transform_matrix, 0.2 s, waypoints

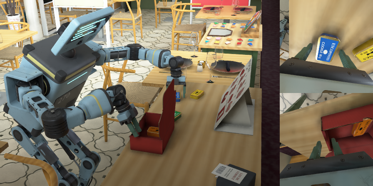R 568 -118 882, 44 5 -89, -14 99 -1, 34. L 534 480 799, 6 -16 -99, 94 35 0, 88. Base. Camera 1196 -1307 1692, -41 81 -42, 90 44 -4
right matrix: -0.885 -0.136 0.445 0.568 -0.125 0.991 0.055 -0.118 -0.448 -0.007 -0.894 0.882; gripper: 0.034
left matrix: -0.348 0.936 0.056 0.534 0.921 0.353 -0.163 0.480 -0.172 -0.005 -0.985 0.799; gripper: 0.088
base: 0.000 0.000 0.000

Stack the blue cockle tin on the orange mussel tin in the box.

right matrix: -0.889 -0.135 0.438 0.569 -0.122 0.991 0.058 -0.118 -0.442 -0.002 -0.897 0.882
left matrix: -0.360 0.931 0.059 0.534 0.918 0.364 -0.158 0.480 -0.169 -0.002 -0.986 0.799; gripper: 0.051
